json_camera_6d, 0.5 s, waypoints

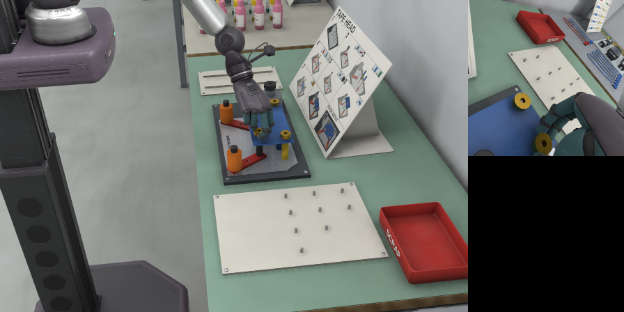R 66 -66 1400, 3 82 57, 49 48 -72, 20, tips 14 29 124, 24 63 125, 6 64 125, -10 43 56, -22 42 51. Base. Camera 845, -3 -82 -57
{"arm": {"position": [0.066, -0.066, 1.400], "rotation": [0.869, -0.306, 0.390, 0.494, 0.481, -0.724], "gripper": 0.020, "thumb": [0.014, 0.029, 0.124], "index": [0.024, 0.063, 0.125], "middle": [0.006, 0.064, 0.125], "ring": [-0.010, 0.043, 0.056], "little": [-0.022, 0.042, 0.051]}, "base": [0.000, 0.000, 0.000]}

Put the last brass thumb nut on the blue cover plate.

{"arm": {"position": [0.065, -0.066, 1.400], "rotation": [0.868, -0.306, 0.391, 0.495, 0.480, -0.724], "gripper": 0.037, "thumb": [0.015, 0.019, 0.124], "index": [0.024, 0.075, 0.126], "middle": [0.006, 0.075, 0.126], "ring": [-0.010, 0.041, 0.060], "little": [-0.021, 0.041, 0.052]}, "base": [0.000, 0.000, 0.001]}
